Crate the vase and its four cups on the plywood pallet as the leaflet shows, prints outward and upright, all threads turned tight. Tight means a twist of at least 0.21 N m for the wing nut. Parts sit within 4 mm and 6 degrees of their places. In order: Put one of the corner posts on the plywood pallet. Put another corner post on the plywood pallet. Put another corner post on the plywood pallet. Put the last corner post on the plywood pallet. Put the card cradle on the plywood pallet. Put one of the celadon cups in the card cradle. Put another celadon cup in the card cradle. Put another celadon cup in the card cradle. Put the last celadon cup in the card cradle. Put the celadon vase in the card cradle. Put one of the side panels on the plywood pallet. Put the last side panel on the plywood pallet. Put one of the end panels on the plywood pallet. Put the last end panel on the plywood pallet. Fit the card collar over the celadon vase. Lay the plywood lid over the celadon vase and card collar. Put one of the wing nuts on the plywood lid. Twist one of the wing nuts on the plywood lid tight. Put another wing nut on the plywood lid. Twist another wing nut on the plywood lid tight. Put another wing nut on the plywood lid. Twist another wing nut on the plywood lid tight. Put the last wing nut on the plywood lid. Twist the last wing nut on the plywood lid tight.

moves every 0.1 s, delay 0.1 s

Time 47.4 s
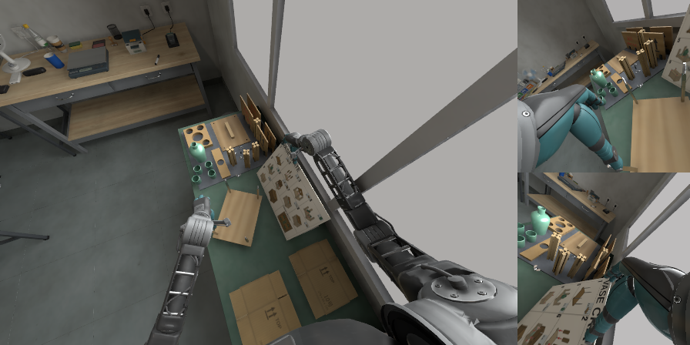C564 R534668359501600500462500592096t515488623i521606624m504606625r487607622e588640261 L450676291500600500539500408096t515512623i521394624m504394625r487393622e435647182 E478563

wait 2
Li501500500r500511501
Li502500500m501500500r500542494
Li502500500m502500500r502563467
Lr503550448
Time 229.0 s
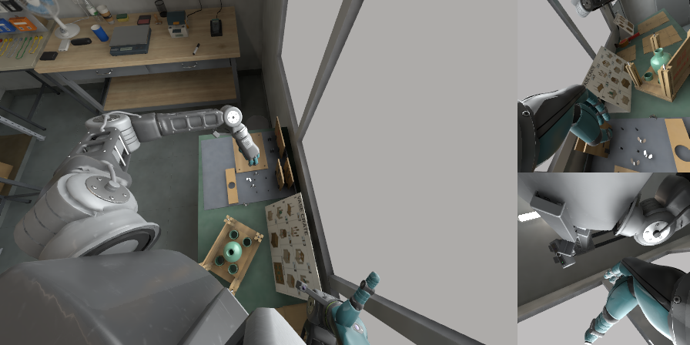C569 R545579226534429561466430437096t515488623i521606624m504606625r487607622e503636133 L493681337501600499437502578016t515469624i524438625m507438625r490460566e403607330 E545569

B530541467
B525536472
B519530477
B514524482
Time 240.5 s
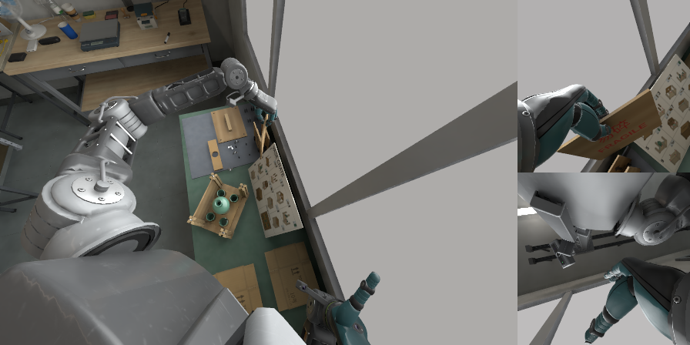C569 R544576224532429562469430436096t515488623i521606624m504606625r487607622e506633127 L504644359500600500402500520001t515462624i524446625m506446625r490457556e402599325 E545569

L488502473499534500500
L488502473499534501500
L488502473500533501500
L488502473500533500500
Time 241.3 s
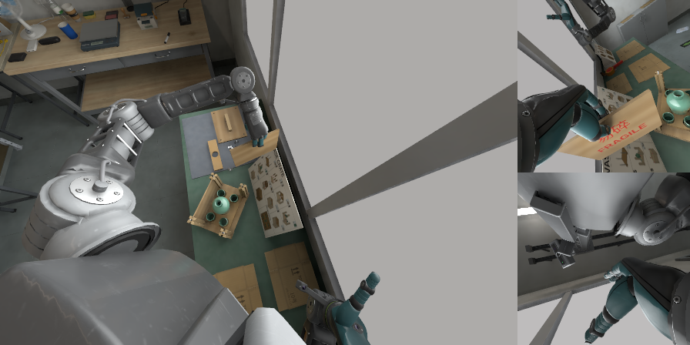C569 R544576224532429562469430436096t515488623i521606624m504606625r487607622e506633127 L493646335500600500465500594001t514461624i524446625m506446625r490457556e407602326 E545569

L488503473500533501500
L488503473500533500500e509501503
L488504474500533500500e507493506
L487503474500533501500e506484510
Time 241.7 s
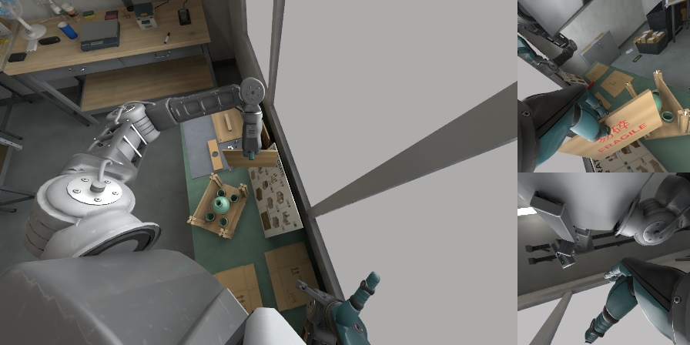C569 R544576224532429562469430436096t515488623i521606624m504606625r487607622e506634127 L488648324500600500512500599001t514461624i524446625m506446625r490457556e410602327 E545569

L488503474500533501500e507482511
L488504474500533500500e508486509
L488505473500533500500e509487508
L488505473500532500500e511486508
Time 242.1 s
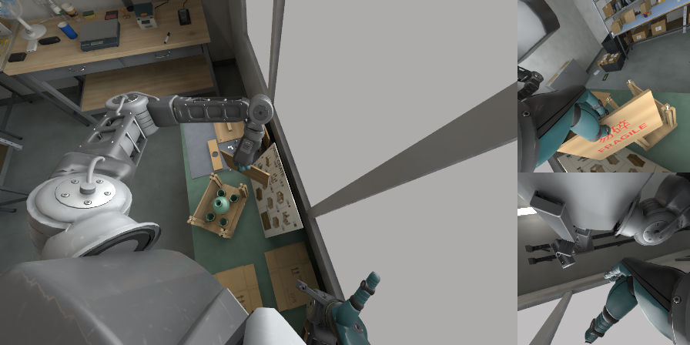C569 R544576224532429562469430436096t515488623i521606624m504606625r487607622e506633127 L484649315500600501551499586001t514461624i524446625m506446625r490457556e412597330 E545569

L488505474500532500500e513484509
L487505474500533500500e515484509
L487505473500533501500e518485509
L488506473500533501500e521487508
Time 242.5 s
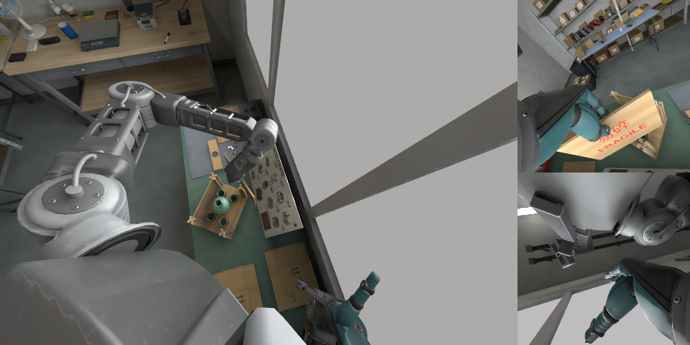C569 R544576224532429562469430436096t515488623i521606624m504606625r487607622e506633127 L479651304501600501585499553001t514461624i524446625m506446625r490457556e417591334 E545569

L488508473499533500500e524486507
L488509473499533500500e528485507
L487510473500532500500e534484506
L488513474500531500500e540484504
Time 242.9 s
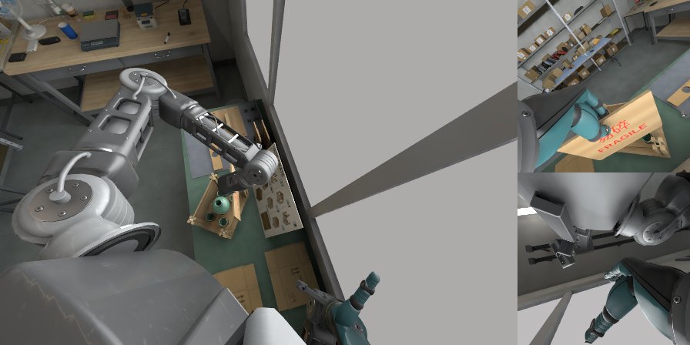C569 R544577224532429562469430436096t515488623i521606624m504606625r487607622e506634127 L473655291500600500600500502001t514461624i524446625m506446625r490457556e431584337 E545569

L489521479500527500500e538493500
L492528484500521500500e530507496
L495527490500512500500e517513496
L498520496
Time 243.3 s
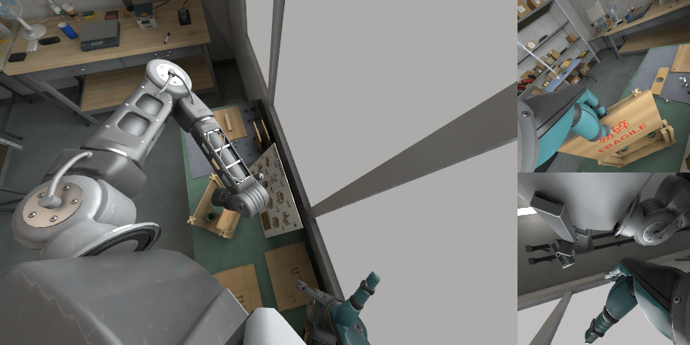C569 R544576224532429562469430436096t515488623i521606624m504606625r487607622e506633127 L469665283501600500594499467001t514461624i524446625m506446625r490457556e443584336 E545569

L500510500
hold
hold
hold
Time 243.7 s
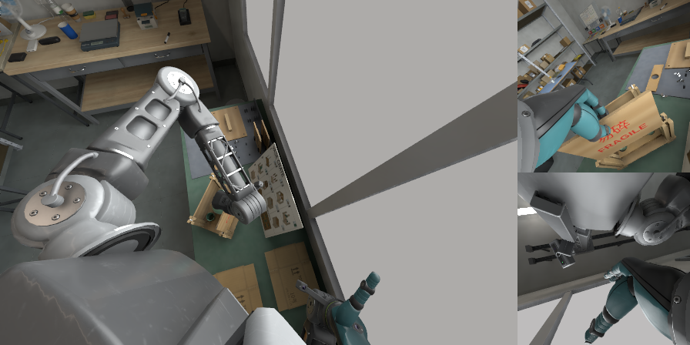C569 R544576224532429562469430436096t515488623i521606624m504606625r487607622e506633127 L469668283501600500594499466001t514461624i524446625m506446625r490457556e444586336 E545569

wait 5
L500500501
hold
hold
hold
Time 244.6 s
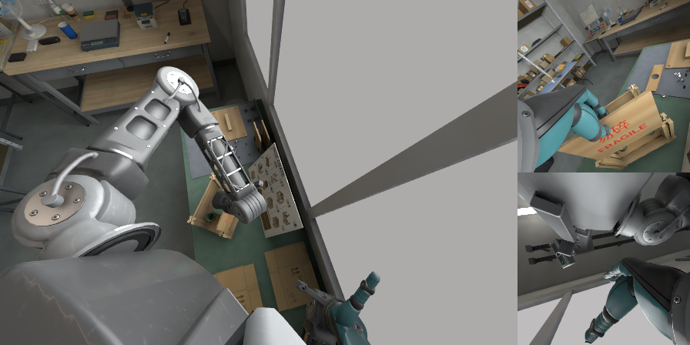C569 R544576224532429562469430436096t515488623i521606624m504606625r487607622e506633127 L469668283501600500594499466001t514461624i524446625m506446625r490457556e444585336 E545569

L499500502500499502500
L497500503501498503500
Lt502483494
L499500500500499501500
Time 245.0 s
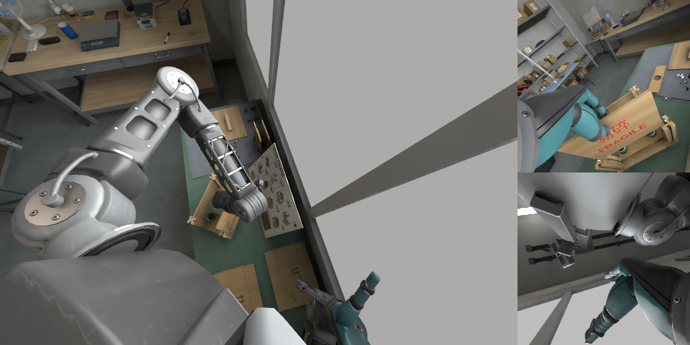C569 R544576224532429562469430436096t515488623i521606624m504606625r487607622e506633127 L468669284498600501595502468001t514461624i524446625m506446625r490457556e444586336 E545569

hold
hold
hold
hold
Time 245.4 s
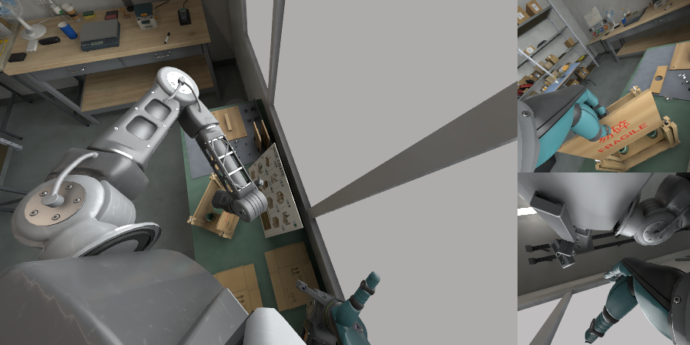C569 R544576224532429562469430436096t515488623i521606624m504606625r487607622e506633127 L468669284498600501595502468001t515462624i524446625m506446625r490457556e444586336 E545569

hold
L500499500501501500500
hold
L500501499
L500503499
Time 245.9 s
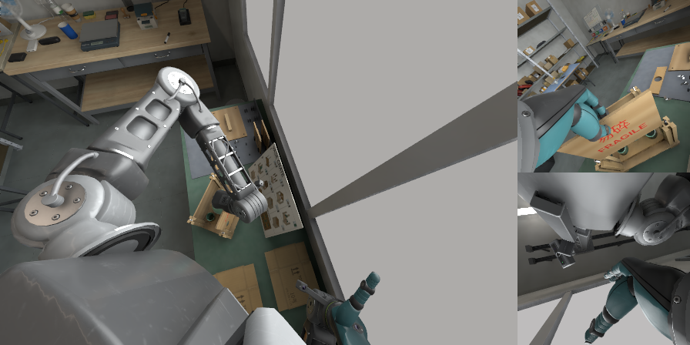C569 R544576224532429562469430436096t515488623i521606624m504606625r487607622e506633127 L468668284498600502594503467001t515462624i524446625m506446625r490457556e444586336 E545569

L500504500
L500505500
L500505500
L500505500
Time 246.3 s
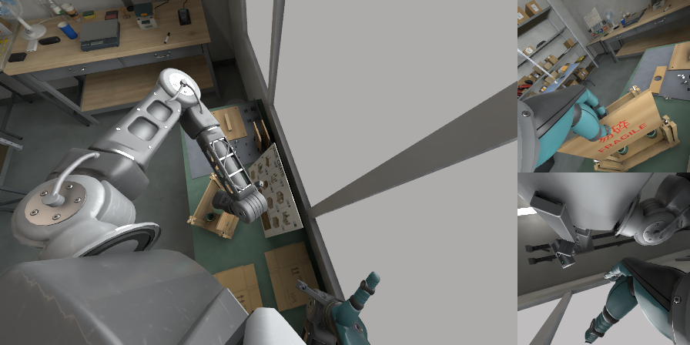C569 R544576224532429562469430436096t515488623i521606624m504606625r487607622e506633127 L468670284498600502594503467001t515461624i524446625m506446625r490457556e445587336 E545569

hold
hold
hold
hold
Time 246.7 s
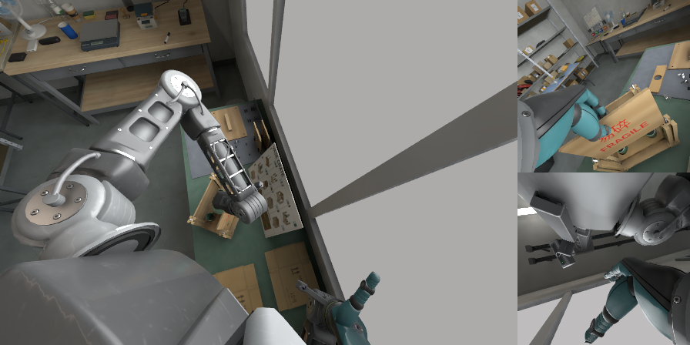C569 R544576224532429562469430436096t515488623i521606624m504606625r487607622e506633127 L468671284498600502594503467001t514461624i524446625m506445625r490457556e445587336 E545569

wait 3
L500495500
L500490500
L500488500
L501489500
L500493500
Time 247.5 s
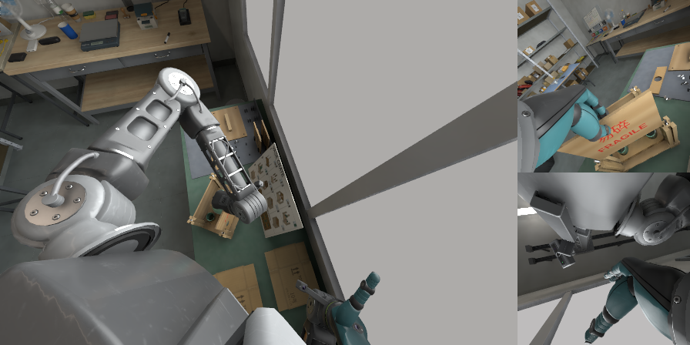C569 R544576224532429562469430436096t515488623i521606624m504606625r487607622e506633127 L468668284498600502594503467001t514462624i524446625m506445625r490457556e444585336 E545569

hold
hold
hold
hold
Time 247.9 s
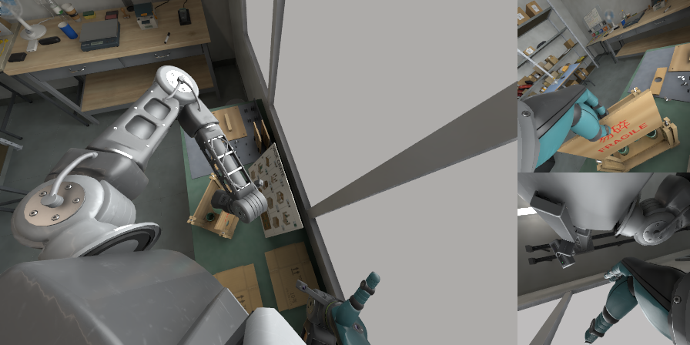C569 R544576224532429562469430436096t515488623i521606624m504606625r487607622e506633127 L468667284498600502594503467001t514462624i524446625m506445625r490457556e444585336 E545569

hold
hold
L501503500
L501507500500500499500
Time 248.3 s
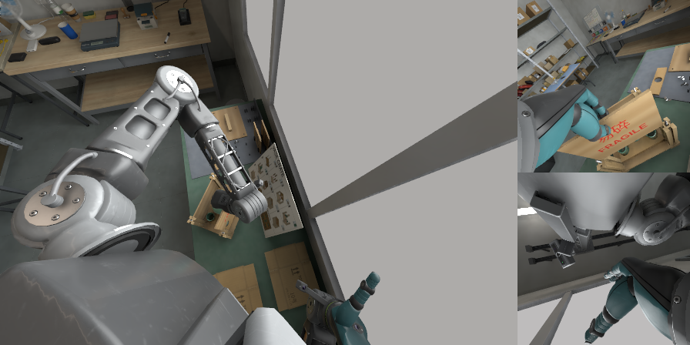C569 R544576224532429562469430436096t515488623i521606624m504606625r487607622e506633127 L468667284498600502594503467001t514462624i524446625m506445625r490457556e444585336 E545569

L500507500
L500505500
L500504500
L500505500
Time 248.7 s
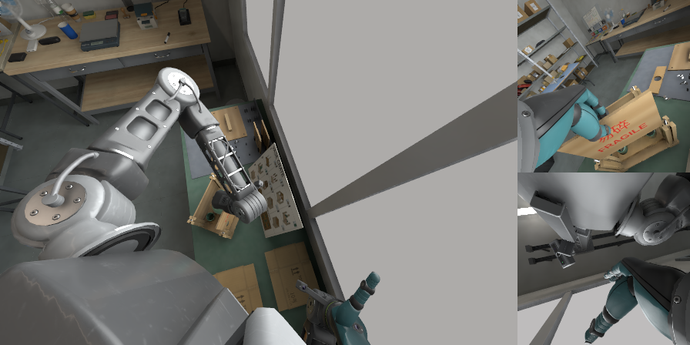C569 R544576224532429562469430436096t515488623i521606624m504606625r487607622e506633127 L468669284499600502594502467001t514462624i524446625m506445625r490457556e444586336 E545569

L500505500
L500505500
hold
hold
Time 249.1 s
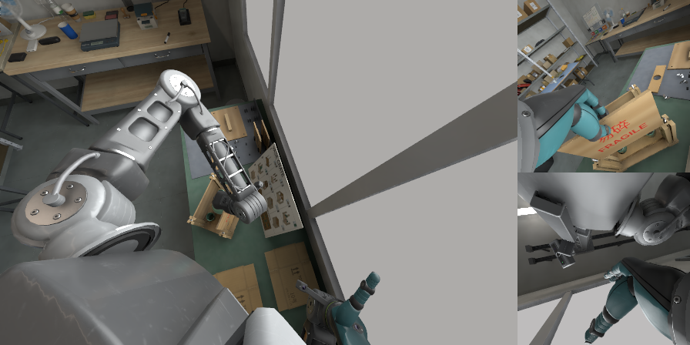C569 R544576224532429562469430436096t515488623i521606624m504606625r487607622e506633127 L468671284499600502594502467001t514462624i524446625m506445625r490457556e444587336 E545569

hold
hold
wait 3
L500509500
L501521500
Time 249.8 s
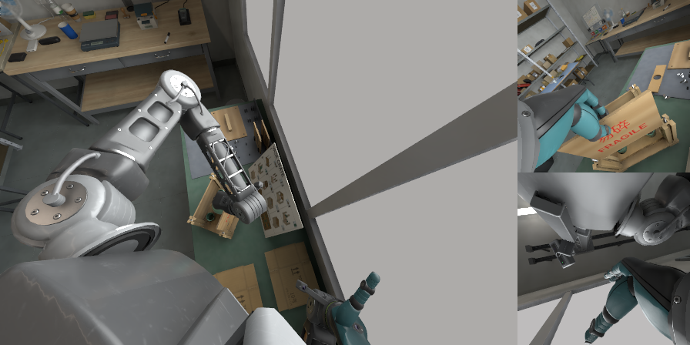C569 R544576224532429562469430436096t515488623i521606624m504606625r487607622e506633127 L468672284499600502594502467001t514462624i524446625m506445625r490457556e445588335 E545569

L501534499
L500542499499500500500
L500547500
L500547500
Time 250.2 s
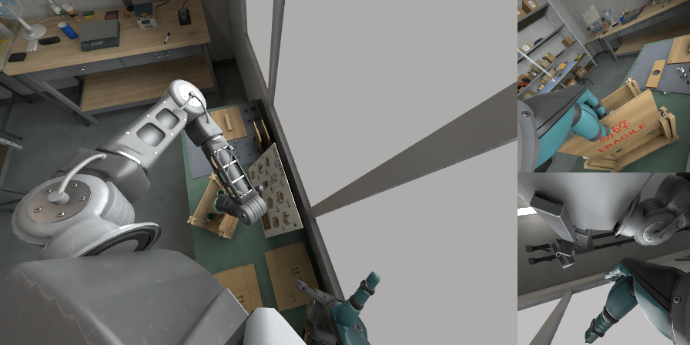C569 R544576224532429562469430436096t515488623i521606624m504606625r487607622e506633127 L468687283498600501594502467001t515462624i524446625m506445625r490457556e448596332 E545569

L501544500
L500540500
L500531500
L500522500
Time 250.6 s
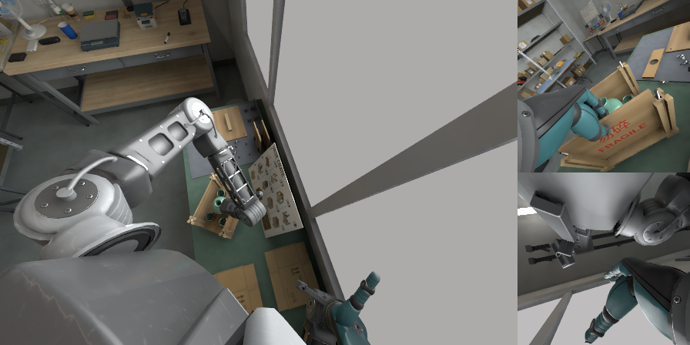C569 R544576224532429562469430436096t515488623i521606624m504606625r487607622e506633127 L469703283498600501594502467001t515461624i524446625m506445625r490457556e450603328 E545569

L500514500
L500509500
hold
hold
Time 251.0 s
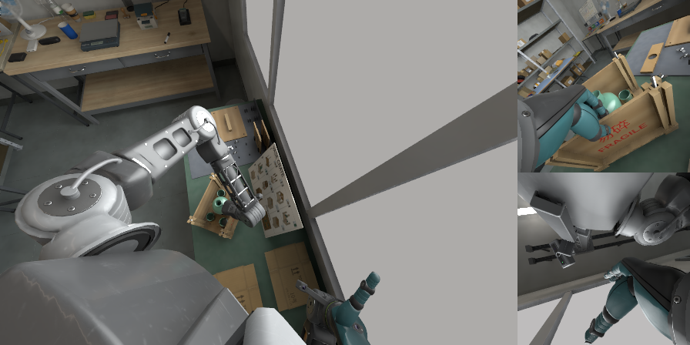C569 R544576224532429562469430436096t515488623i521606624m504606625r487607622e506633127 L469710283498600501594502467001t514461624i524446625m506446625r490457556e451607326 E545569

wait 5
L500502500t501491497i499504499m500505498
Lt500501500i500501500m500501500
Lt500502500i500498500m500498500
Lt500504500i500496500m500496500
Lt500505500i500493500m500493500r500501502
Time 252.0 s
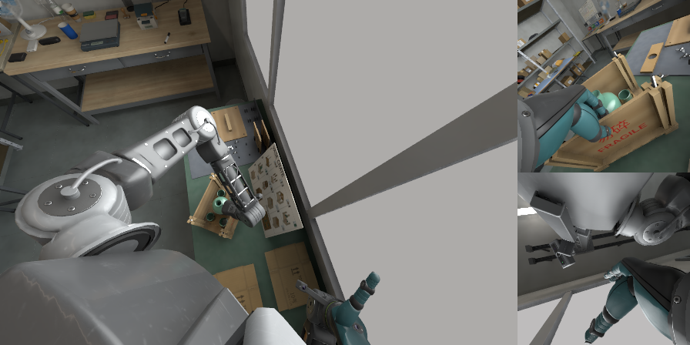C569 R544576224532429562469430436096t515488623i521606624m504606625r487607622e506633127 L468710283499600501594502467005t514464624i524444625m506444625r490457556e451607326 E545569

Li500494500m500494500r500502506
Lt501503500r500503507
Lr500502506
L500496500r500500504
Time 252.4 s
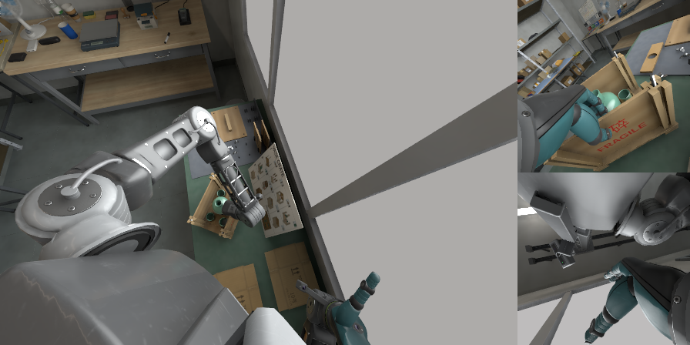C569 R544576224532429562469430436096t515488623i521606624m504606625r487607622e506633127 L469710283499600501594502467016t515469624i524438625m507438625r490460562e451607326 E545569

L500489500r500500503
L500479500
L500469500e498482510
L500468501
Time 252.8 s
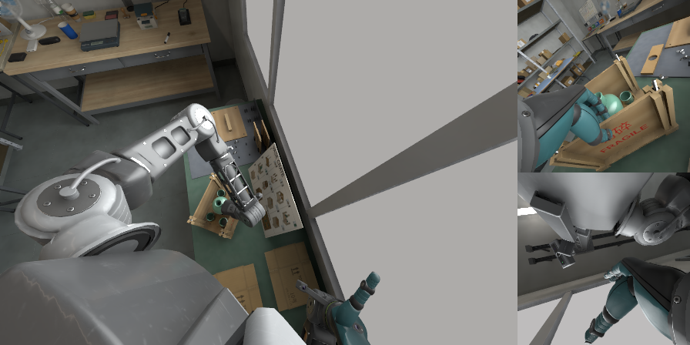C569 R544576224532429562469430436096t515488623i521606624m504606625r487607622e506633127 L469704283499600501594502467016t515469624i524438625m507437625r490460566e450602329 E545569

L500475501
L500486500
hold
L500499500
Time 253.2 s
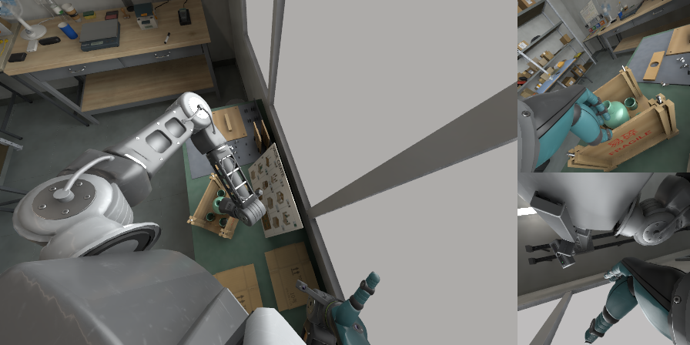C569 R544576224532429562469430436096t515488623i521606624m504606625r487607622e506633127 L468696283499600501594501467016t515469624i524438625m507437625r490460566e449599331 E545569

hold
hold
B502503500
B506509500
B511519500
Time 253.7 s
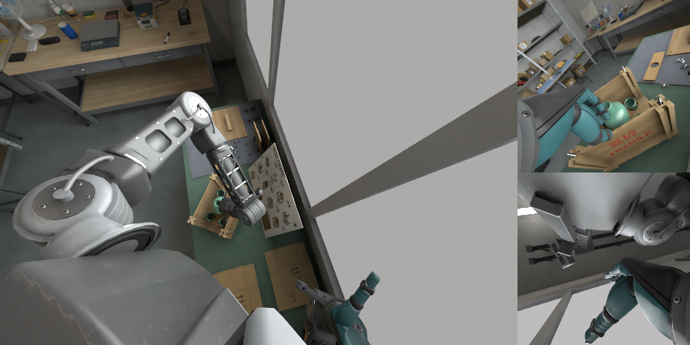C569 R544576225532429562469430436096t515488623i521606624m504606625r487607622e506633129 L468695284499600501594502467016t515469624i524438625m507437625r490460566e449599332 E545569

B517530499
B523539499
B528546499
B531552500
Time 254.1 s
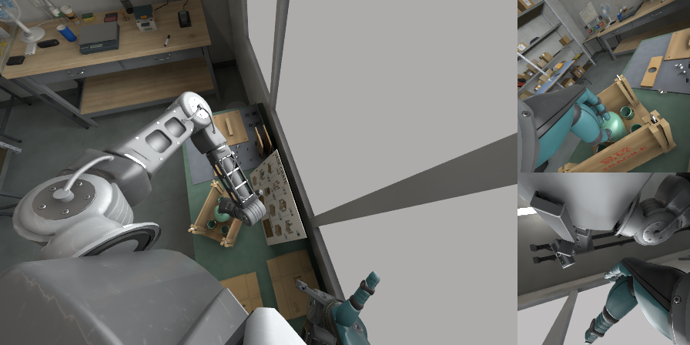C569 R545576230532429562469430436096t515488623i521606624m504606625r487607622e507633136 L470695289499600501594502467016t515469624i524438625m507437625r490460566e450598339 E545569

B533557499
B535560499
B535560499
B534558499
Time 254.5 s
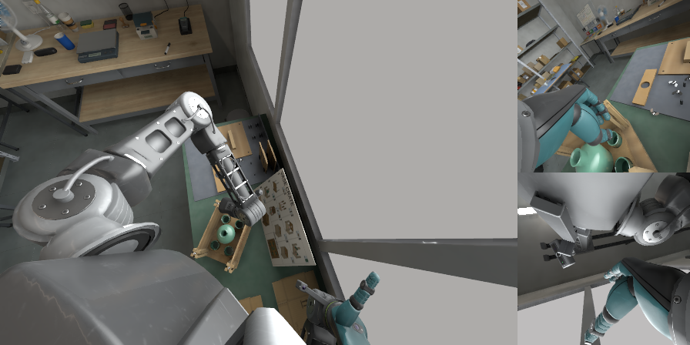C569 R544578231532429562469430436096t515488623i521606624m504606625r487607622e506635137 L468697290498600501594502467016t515469624i524438625m507437625r490460566e448601341 E545569

B532554499
B529549499
B525543500
B520534500
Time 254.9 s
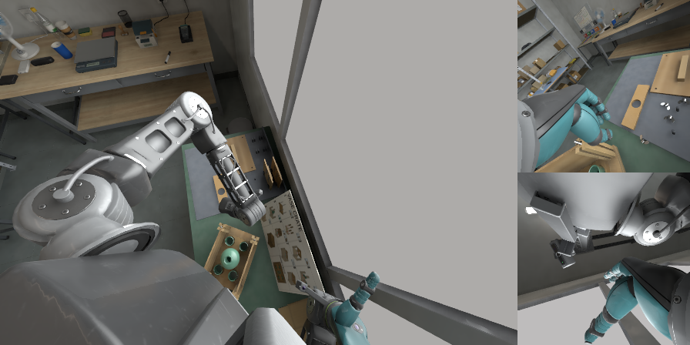C568 R545577231531428562469430435096t515488623i521606624m504606625r487607622e508634136 L469696290498600501595502468016t515469624i524438625m507437625r490460566e449600339 E545569

B514525500
B508514499
hold
hold
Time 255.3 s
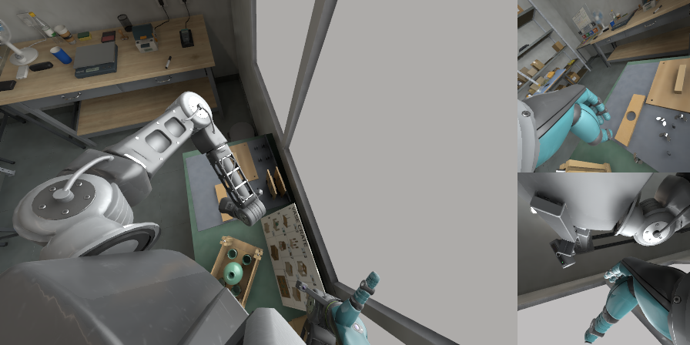C569 R543578227532428562469430436096t515488623i521606624m504606625r487607622e506635130 L468697286498600501594502467016t515469624i524438625m507437625r490460566e449601333 E545569

hold
hold
hold
hold
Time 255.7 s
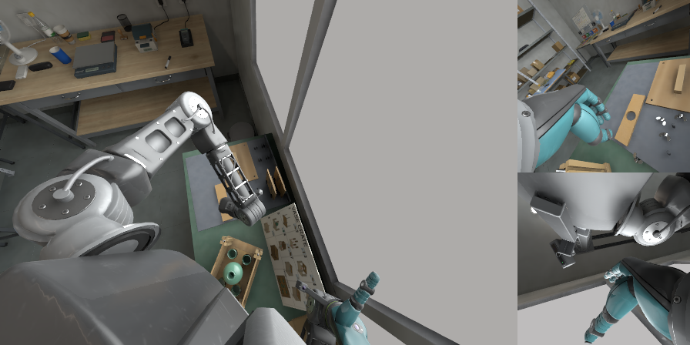C569 R543578226532429562469430436096t515488623i521606624m504606625r487607622e506635129 L468697285499600501594502467016t515469624i524438625m507437625r490460566e449601333 E545569

L503500502500494500500t500503500i500497500m500497500
L506500505500486500500
L510499508500477500500
L513499510500470500500
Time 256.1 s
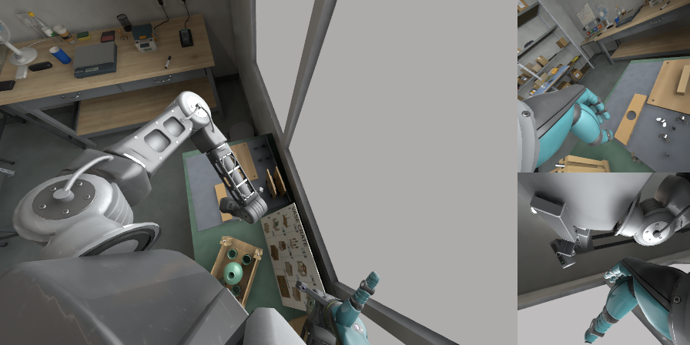C569 R543578226532429562469430436096t515488623i521606624m504606625r487607622e506635129 L470697287498600501598502479021t515471624i524435625m507435625r490460566e446600333 E545569

L515499512500466500500
L514500512499466500500
L514500512499466500500
L515500512500466500500
